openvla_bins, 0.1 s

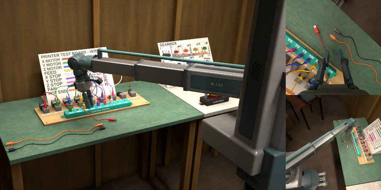R -266 46 1807, 20 91 37, -31 42 -85, 24. Base. Camera 1691, 4 -92 -40

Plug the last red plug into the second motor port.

142 132 138 124 120 106 64 128 128 128
